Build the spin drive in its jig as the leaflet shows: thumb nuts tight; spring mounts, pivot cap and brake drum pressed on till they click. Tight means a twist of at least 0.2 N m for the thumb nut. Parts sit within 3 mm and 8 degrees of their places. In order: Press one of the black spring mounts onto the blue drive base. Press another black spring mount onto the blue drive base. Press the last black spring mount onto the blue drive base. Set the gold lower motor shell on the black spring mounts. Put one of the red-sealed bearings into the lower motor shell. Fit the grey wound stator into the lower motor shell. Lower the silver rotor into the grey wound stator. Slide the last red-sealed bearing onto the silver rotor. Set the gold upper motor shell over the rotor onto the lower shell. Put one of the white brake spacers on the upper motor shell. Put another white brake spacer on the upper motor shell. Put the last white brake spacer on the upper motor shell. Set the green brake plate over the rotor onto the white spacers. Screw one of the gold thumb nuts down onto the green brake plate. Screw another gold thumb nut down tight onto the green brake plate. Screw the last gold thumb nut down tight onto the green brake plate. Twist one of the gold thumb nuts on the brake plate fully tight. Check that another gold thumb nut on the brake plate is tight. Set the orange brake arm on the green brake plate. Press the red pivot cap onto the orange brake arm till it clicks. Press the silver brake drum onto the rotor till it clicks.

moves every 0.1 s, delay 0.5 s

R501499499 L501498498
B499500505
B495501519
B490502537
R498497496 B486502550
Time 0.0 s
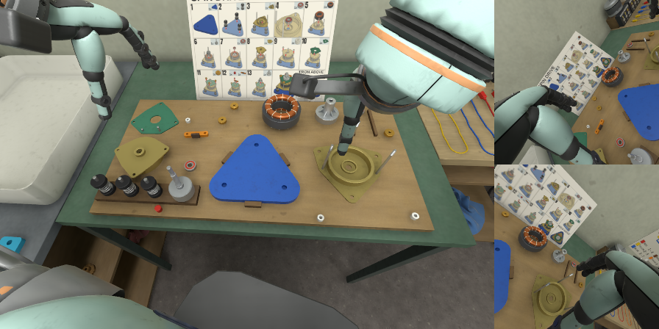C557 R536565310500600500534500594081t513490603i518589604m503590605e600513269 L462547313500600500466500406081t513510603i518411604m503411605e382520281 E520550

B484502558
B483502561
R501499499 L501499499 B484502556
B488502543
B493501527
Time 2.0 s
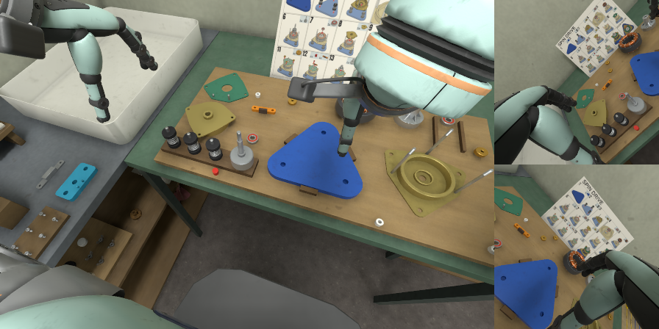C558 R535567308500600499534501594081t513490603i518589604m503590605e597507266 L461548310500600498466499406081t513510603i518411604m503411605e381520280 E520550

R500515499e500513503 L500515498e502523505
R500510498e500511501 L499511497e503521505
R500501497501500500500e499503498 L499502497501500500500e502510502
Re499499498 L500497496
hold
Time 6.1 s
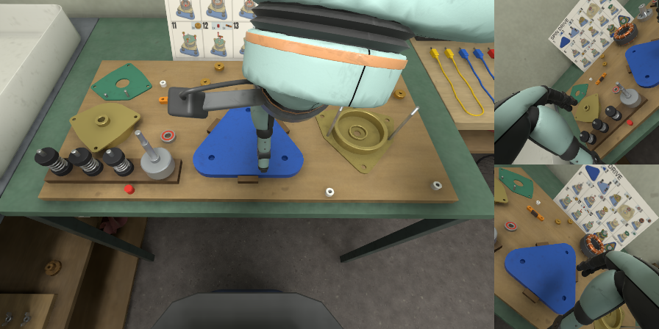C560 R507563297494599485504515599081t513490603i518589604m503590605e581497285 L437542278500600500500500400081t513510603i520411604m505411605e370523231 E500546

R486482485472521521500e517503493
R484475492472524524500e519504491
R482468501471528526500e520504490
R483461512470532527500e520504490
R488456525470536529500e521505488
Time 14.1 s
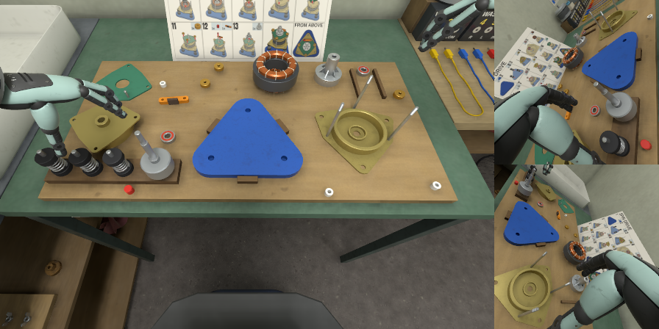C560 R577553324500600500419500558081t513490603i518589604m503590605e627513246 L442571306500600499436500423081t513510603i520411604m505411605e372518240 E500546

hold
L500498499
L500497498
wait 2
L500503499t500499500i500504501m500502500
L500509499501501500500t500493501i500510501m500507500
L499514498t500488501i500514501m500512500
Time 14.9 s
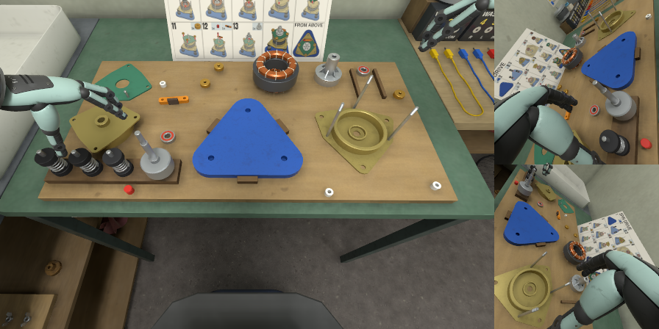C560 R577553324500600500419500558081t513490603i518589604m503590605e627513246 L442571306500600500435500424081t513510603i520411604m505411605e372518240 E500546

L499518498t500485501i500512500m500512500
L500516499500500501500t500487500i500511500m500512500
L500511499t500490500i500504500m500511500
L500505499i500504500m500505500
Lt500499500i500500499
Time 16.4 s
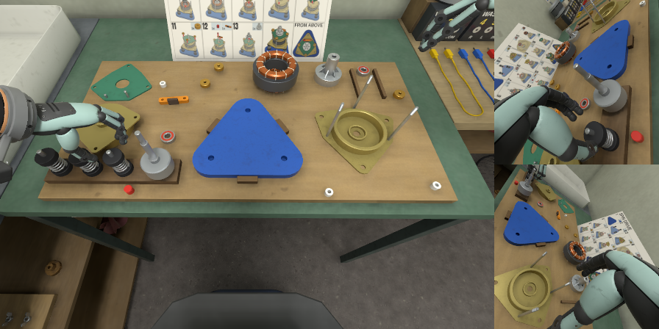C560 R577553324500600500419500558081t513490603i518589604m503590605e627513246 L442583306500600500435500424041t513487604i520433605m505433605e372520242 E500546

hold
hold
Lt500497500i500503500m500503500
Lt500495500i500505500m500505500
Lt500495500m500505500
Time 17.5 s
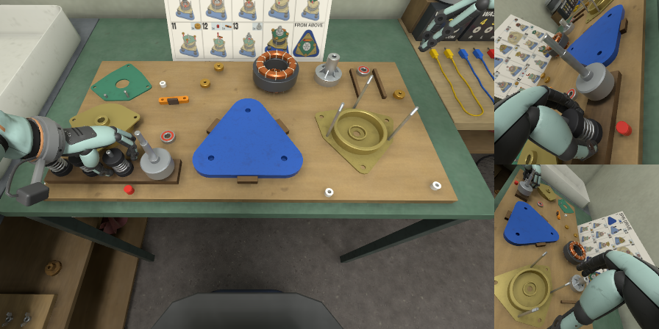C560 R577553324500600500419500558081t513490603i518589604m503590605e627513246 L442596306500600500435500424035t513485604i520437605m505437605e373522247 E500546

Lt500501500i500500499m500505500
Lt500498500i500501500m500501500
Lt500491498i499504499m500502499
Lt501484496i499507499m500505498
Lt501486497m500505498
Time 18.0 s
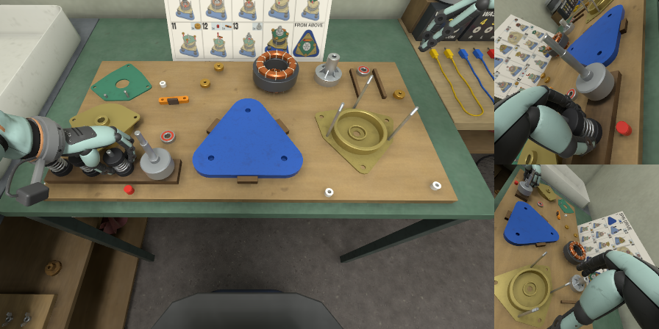C560 R577553324500600500419500558081t513490603i518589604m503590605e627513246 L442596306500600500435500424023t513480605i520444606m505445605e373522247 E500546

Lt501487497m500506498
Li499507498
Lt501487497
Li499508498
Lt501486496m500506497
L500497499
L500491499t501485496
L501485501m499507498
L507481510t502485496
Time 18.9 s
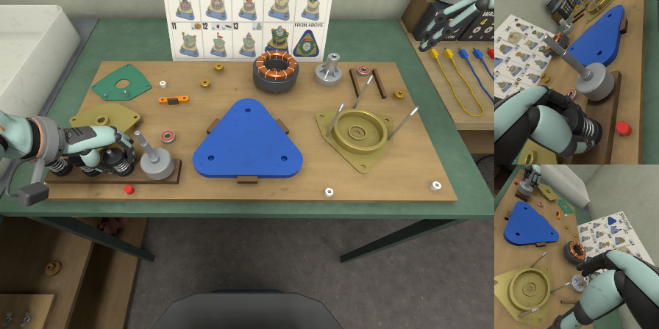C560 R577553324500600500419500558081t513490603i518589604m503590605e627513246 L442596306500600500435500424021t513479605i520445605m505446605e373522247 E500546

L515480521t502484495i498509497m499507497
L523484532t502483495m500508497e517490539
L529490538e524490547
L534494538m500507497
L537496535
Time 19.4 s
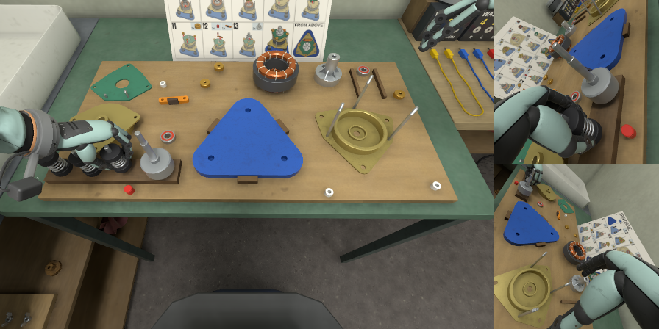C560 R577553324500600500419500558081t513490603i518589604m503590605e627513246 L442591307500600500435500424021t513479604i520445606m505446605e373521246 E500546

L539496532
L542497528
L545499524
L547500520
L548500516e542500528
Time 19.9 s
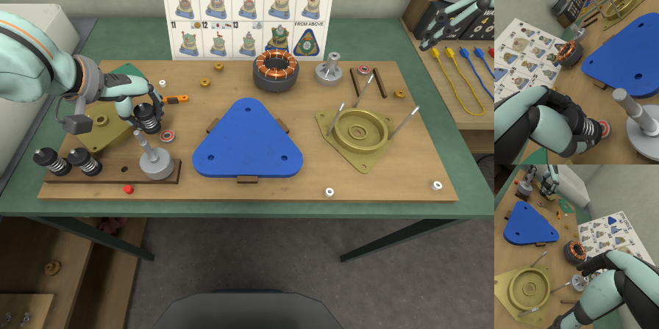C561 R577553324500600500419500558081t513490603i518589604m503590605e627513245 L457585325500600499435499424020t513479604i520445605m505446605e383517266 E500546

L548501512
L545502508
L538505505
L525508503
L512510501
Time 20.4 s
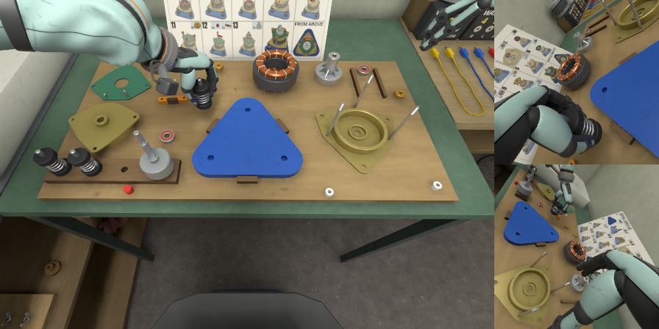C561 R577553324500600500419500558081t513490603i518589604m503590605e627513245 L482586340500600499435499424020t513479604i520445605m505446605e403517287 E500546

L504506499
L500501499501500499500
hold
hold
hold
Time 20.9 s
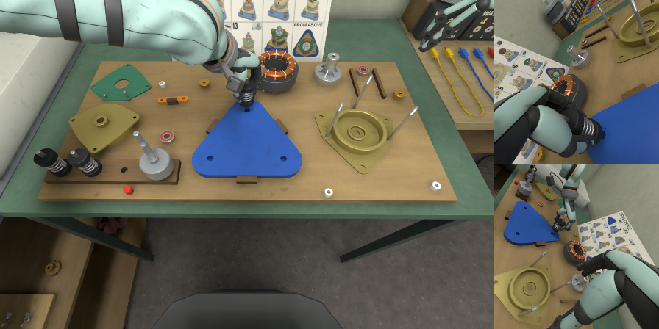C560 R577553324500600500419500558081t513490603i518589604m503590605e626513245 L501589344500600500435499424020t513479604i520445605m505446605e422519297 E500546

hold
L498498499
Lt500483495
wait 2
L498501498
L498504497
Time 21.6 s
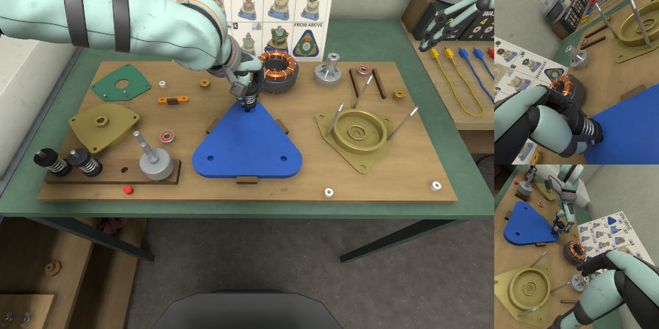C560 R577553324500600500419500558081t513490603i518589604m503590605e627513245 L502591344500600500435501424020t513479604i520445605m505446605e423520297 E500546

L498505498
L499504499
L499503499
L499504499
L499504498
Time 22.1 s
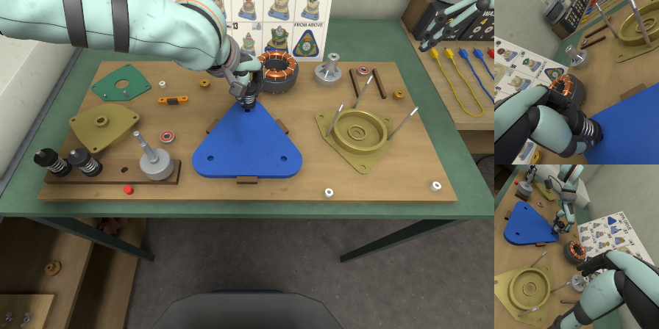C560 R577553324500600500419500558081t513490603i518589604m503590605e627513245 L502591344500600500435501424020t512478604i520445605m505446605e423521297 E500546

L499503498
L499501499
hold
hold
L499503499t503475491i498514495m500511495
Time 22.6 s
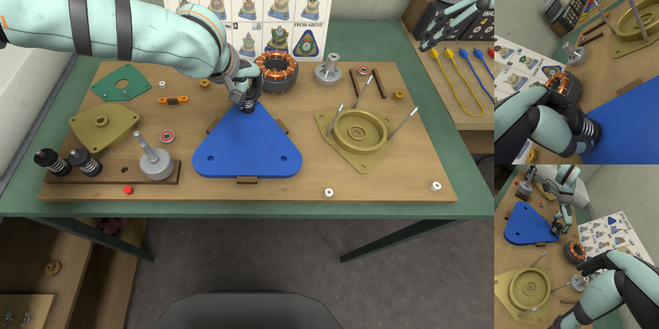C560 R577553324500600500419500558081t513490603i518589604m503590605e627513245 L502594344501600500435501424020t512478604i520445605m505446605e423522298 E500546

L499506499t504467486i498518494m500515493
L499509499t504466485i498518493
L499512499499500499500
L499512498i496516494m499516493
L499510498
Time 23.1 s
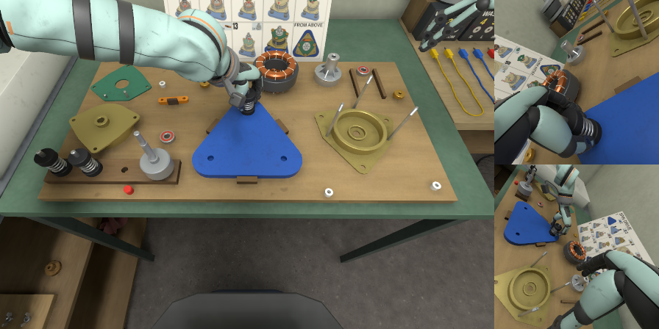C560 R577553324500600500419500558081t513490603i518589604m503590605e627513246 L502596344501600500435501424020t512478604i520445605m505446605e423523298 E500546

L499505498
L499500498t503473490i498513496m499512496
L499500498t501491498i500505499m500504499
L499500498t500501500i501500500m500500499
Lt500501500i500499500m500499500
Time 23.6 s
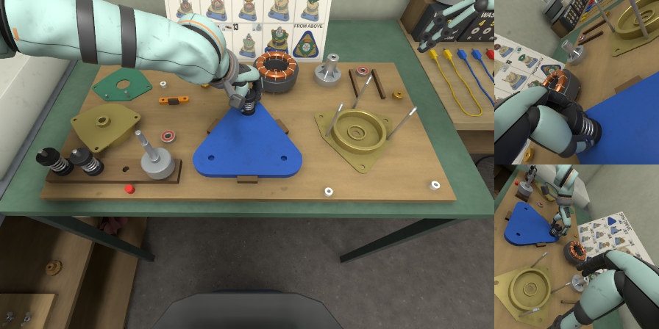C560 R577553325500600500419500558081t513490603i518589604m503590605e627513247 L502596345502600501435502424019t513478604i521446605m506446604e423525300 E500546

R499498498 Lt500502500i499498500m500498500
Lt500502500i499498500m500497500
Lt500505499i500494499m500493500
Lt500509500i500488500m500486501
Li500490500m500484501
Lt500505500i499494500m500492500
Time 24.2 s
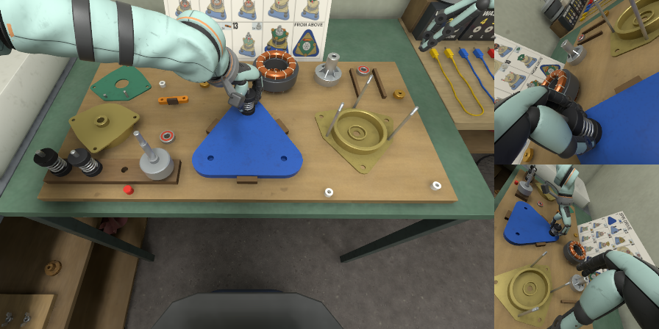C560 R577553324500600500419500558081t513490603i518589604m503590605e627513245 L502596344502600500435501424023t513480605i521444605m506445604e422524298 E500546

Lm500499500
hold
hold
hold
L499492499
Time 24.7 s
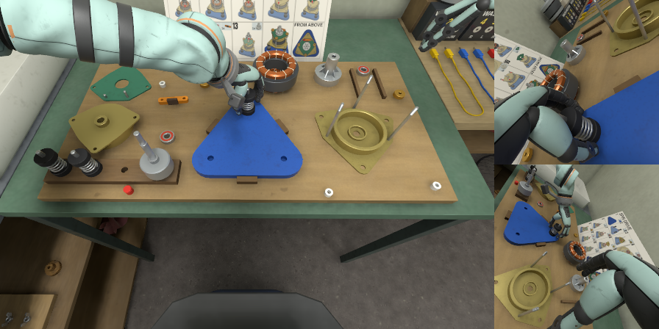C560 R577553324500600500419500558081t513490603i518589604m503590605e627513245 L502596344502600500435501424044t512489604i521433605m506431605e422524298 E500546

L499483499e502490498
L499473499e500483495
L498465497
L489465493500499500500
L478469488
L466478482500498501500
L457488478500497501500
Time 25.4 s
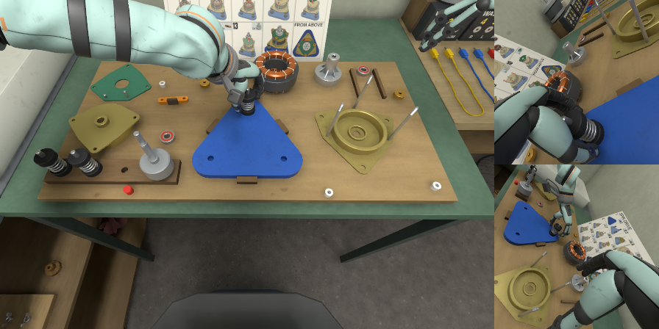C560 R577553324500600500419500558081t513490603i518589604m503590605e627513245 L501593344502600500435501424045t512489604i520432605m506432605e422522297 E500546

L453494476499497500500
L453498475499497501500
L453499476499497501500
L454499476499497501500
L454500475499497501500e466503462
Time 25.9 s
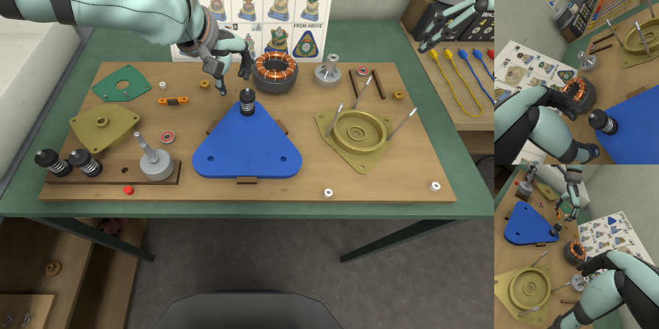C560 R577553324500600500419500558081t513490603i518589604m503590605e627513246 L493577339501600501437501423045t512489604i520432605m506432605e412512290 E500546

L453500475499497501500e469505459
L453500476499497500500e470508455
L454500476499497501500
L454502476499497501500
L455503476499497501500
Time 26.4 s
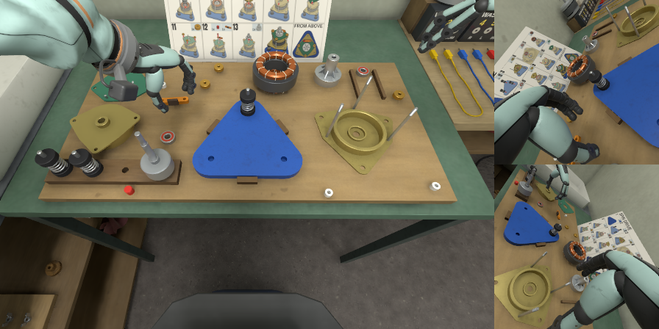C560 R577553324500600500419500558081t513490603i518589604m503590605e627513246 L468576327501600501441501419045t512490604i520432605m506432605e390512273 E500546

L459505478
L465508482499498501500
L476510488
L487509493
L494505496
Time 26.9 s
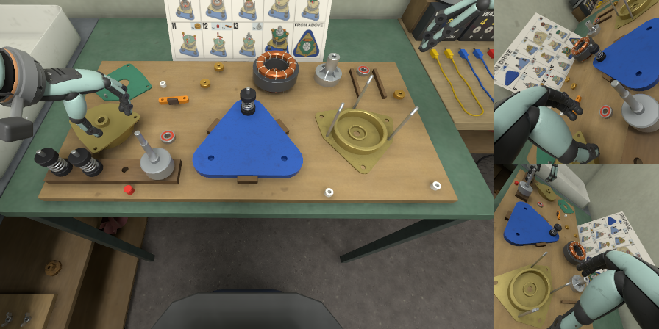C560 R577553324500600500419500558081t513490603i518589604m503590605e627513246 L442576314501600501446501416045t512490604i520432605m506432605e374517247 E500546

L498501498500499500500
hold
hold
hold
hold
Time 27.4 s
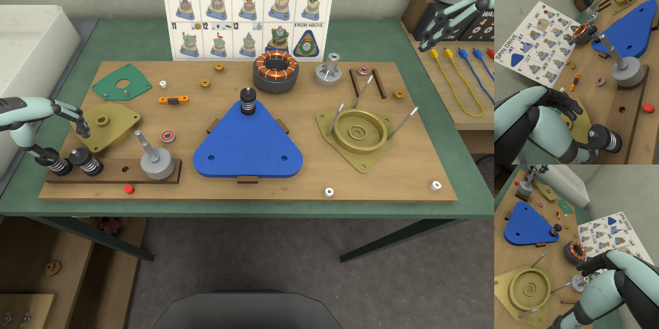C560 R577553324500600500419500558081t513490603i518589604m503590605e627513246 L427581306500600500448500414045t512490604i520432605m506432605e370523229 E500546

L501499499
hold
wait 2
L501505500
L501513500
L500522499500501501500
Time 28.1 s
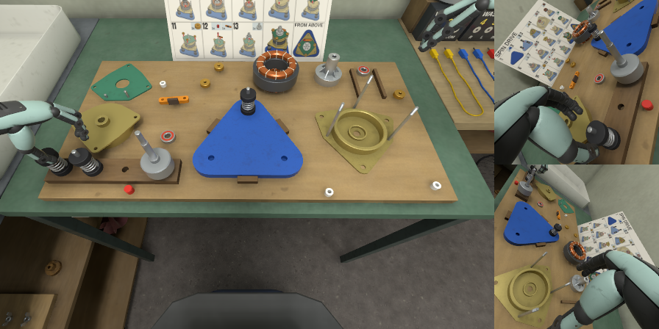C560 R577553324500600500419500558081t513490603i518589604m503590605e627513246 L426581306500600500449500414045t512490604i520432605m506432605e370523229 E500546

L500527499
L500524499500500500500
L500516499
L500508499
hold
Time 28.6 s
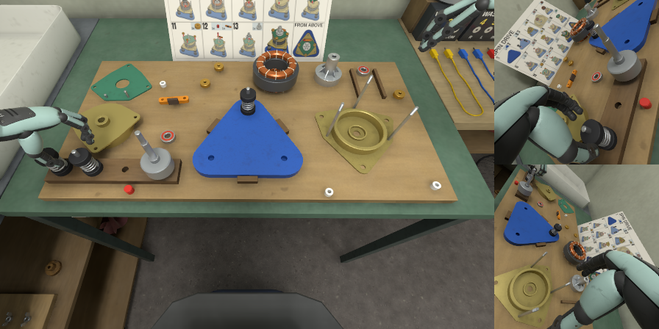C560 R577553324500600500419500558081t513490603i518589604m503590605e627513246 L427586306500600500449500414045t512490604i520432605m506432605e370523230 E500546

hold
Lt500497500i500503500m500502500
Lt500495500i500505500m500505500
Lt500495500
Lt500495500i500505500m500505500
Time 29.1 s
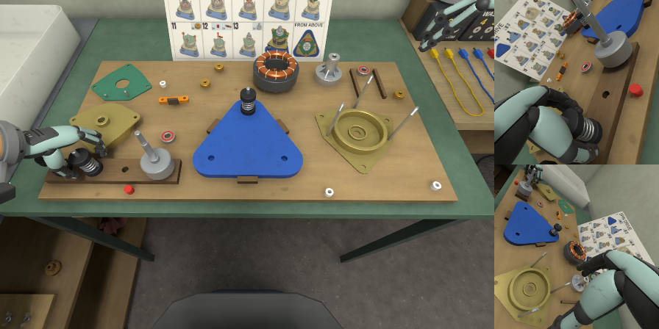C560 R577553324500600500419500558081t513490603i518589604m503590605e627513246 L427596306500600500449500414045t512490604i520432605m506432605e370523235 E500546

Lt500496500i500505500m500504500
Lt500496500m500504500
Lt500497500i500504500m500504500
Lt500497500i500504500m500504500
Lt500496500i500504500m500504500
Lt500496500i500504500m500504500
Lt500501500i500499500m500504500
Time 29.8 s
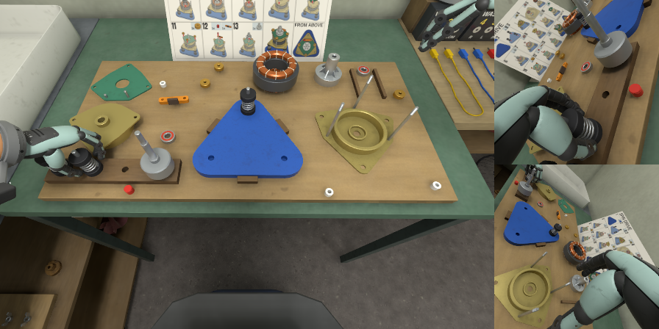C560 R577553324500600500419500558081t513490603i518589604m503590605e627513246 L427596306499600500449500414032t513484604i520439605m506438605e370523235 E500546

Lt500499500i500501500m499500500
Lt501493499i499503499m500502499
Lt501486497i499507498m500504498
Lt502482495i499508497m500507497
Li499508498
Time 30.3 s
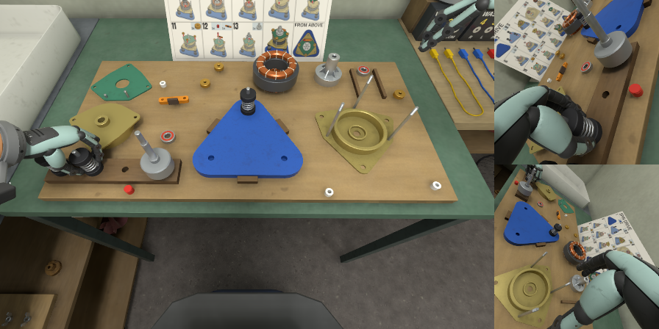C560 R577553324500600500419500558081t513490603i518589604m503590605e627513246 L427596306500600500449500414024t513481605i520444605m506444605e370523235 E500546

Li499509498
L500498499t501485496
hold
L500497499
L500491499
L501484500
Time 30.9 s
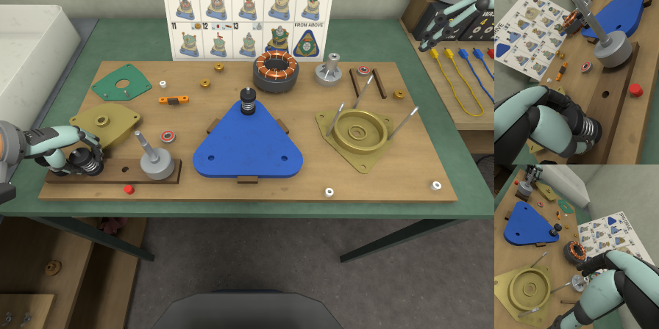C560 R577553324500600500419500558081t513490603i518589604m503590605e627513246 L427596306499600500449500414021t513478604i520444605m505445604e370523235 E500546

L506478508
L512475518
L521479528
L530485535e515486550
L536491535
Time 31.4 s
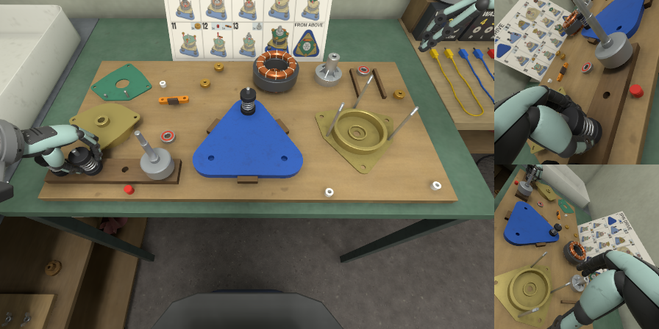C560 R577553324500600500419500558081t513490603i518589604m503590605e627513246 L427594306499600500449500414021t512478604i520445605m505445604e370523234 E500546

L539494531
L544496522
L548498511
L550499497e528492535
L549500485e529492530
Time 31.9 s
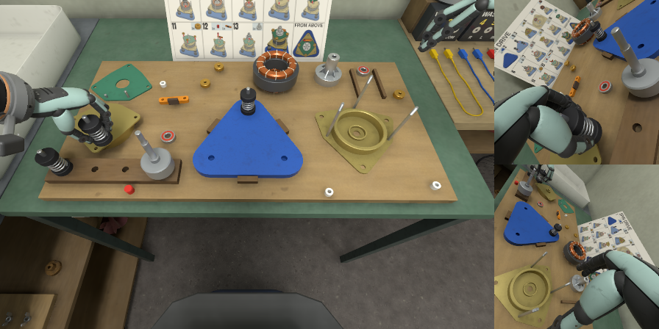C560 R577553325500600500419500558081t513490603i518589604m503590605e627513246 L436584318499600499448499414021t512478604i520445605m505445604e374519248 E500546

L545502477e527495526
L541504472e527498524
L535508472e524500522
L527512475e523504520
L516513483
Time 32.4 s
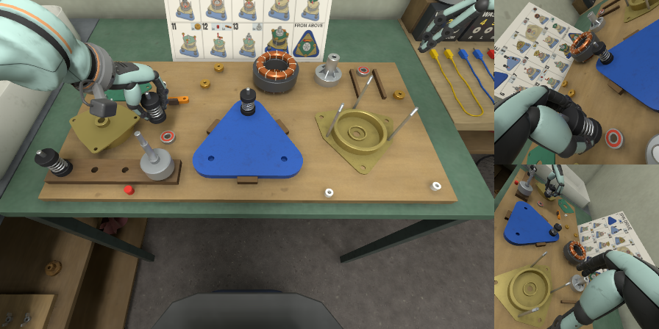C560 R577553324500600500419500558081t513490603i518589604m503590605e627513245 L460583327499600499449499414021t512478604i520445605m505445604e388513272 E500546

L507513491
L501507496
L499501498
hold
hold
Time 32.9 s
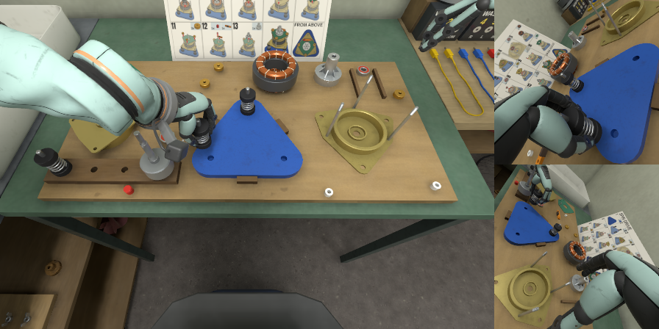C560 R577553324500600500419500558081t513490603i518589604m503590605e627513246 L481587314499600500449499414021t512478604i520445605m505445604e402512284 E500546

L499503499
L498506499
L498506499
L499505499
L499504499
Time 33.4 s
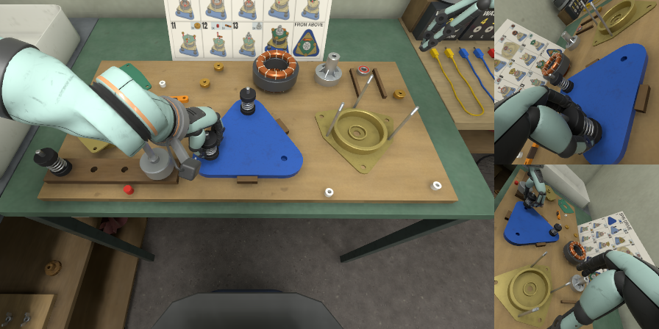C560 R577553324500600500419500558081t513490603i518589604m503590605e627513245 L483591312499600500449500414021t512478604i520445605m505445604e404514287 E500546

L499503499
hold
hold
hold
hold
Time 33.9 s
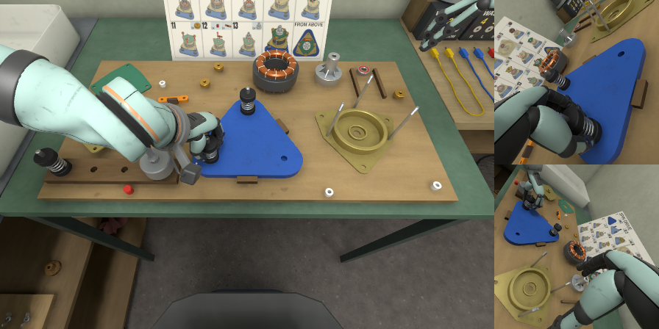C560 R577553324500600500419500558081t513490603i518589604m503590605e627513245 L483595312499600500449499414021t512478604i520445605m505445604e404517288 E500546

L499503499t503481494i498511496m500508497
L499507499500500499500t504471488i497517494m499513495
L499509499t505468486i497518494m499514495
L498511499499500499500t505467485i498517494m499515494
L498511499
L498510499
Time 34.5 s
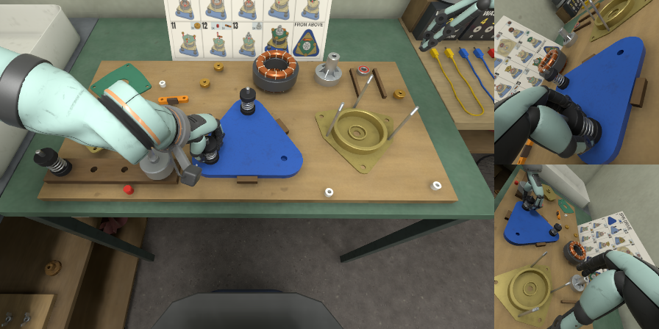C560 R577553324500600500419500558081t513490603i518589604m503590605e627513245 L483595312499600500449500414021t512478604i520445605m505445604e404518288 E500546

L498505499
L499500499t504474491i498513496m500511497
L499499499t501491498i499505499m500504499
Lt500501500i500499500m500499500
Li500499500
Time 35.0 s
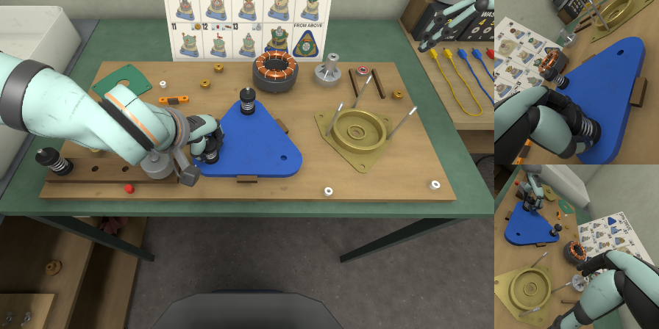C560 R577553325500600500419500558081t513490603i518589604m503590605e627513247 L483596313501600501448501414019t511478604i520446605m505446603e403520289 E500546

Lt499501500i500498500m500498500
Lt500502500i500498500m500497500
Lt500505500i500494500m500493501
Lt501510500i499488500m500486501
Lt501508500i500491500
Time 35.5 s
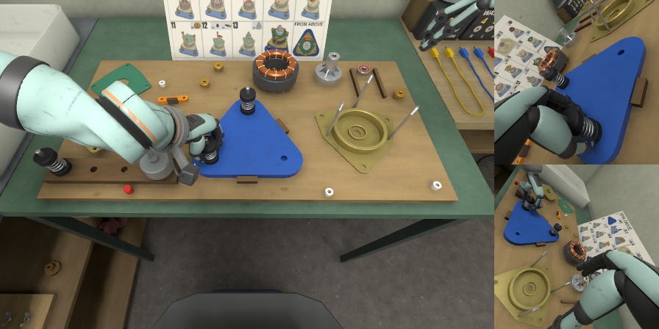C560 R577553324500600500419500558081t513490603i518589604m503590605e627513246 L483596312501600499449500414022t512480604i520444605m505445604e403519288 E500546

Lt501505500m500494501
hold
hold
hold
hold
L499492499
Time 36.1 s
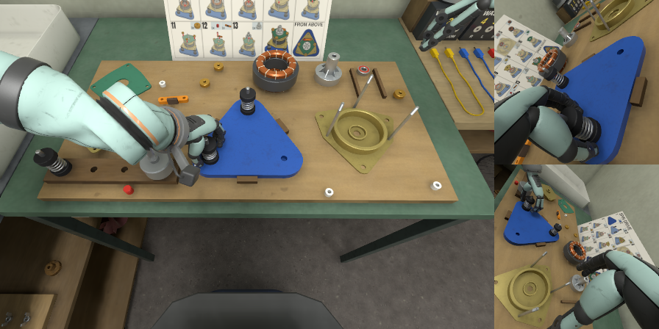C560 R577553324500600500419500558081t513490603i518589604m503590605e627513245 L483596312501600499449500414044t512489604i520433605m505432605e403519288 E500546

L499484499t500499500
L500474499
L499466499e498475487
L494460501500499500500
L487459503500498500500
L474467507500496500500
L460477511500494500500
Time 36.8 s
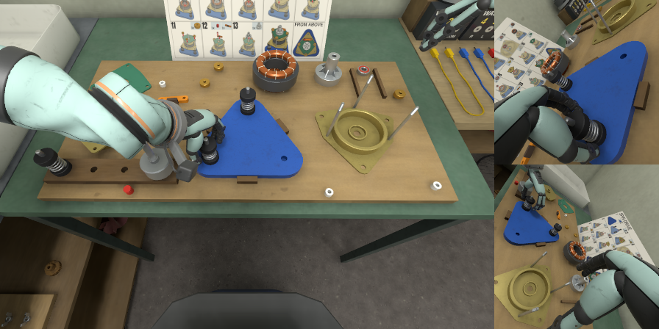C560 R577553324500600500419500558081t513490603i518589604m503590605e627513245 L483592312501600499449500414044t513489604i520433605m505432605e403516287 E500546

L453486512500494500500
L451492510500494501500
L450496506500493501500
L450498502500493501500
L450499497500493501500
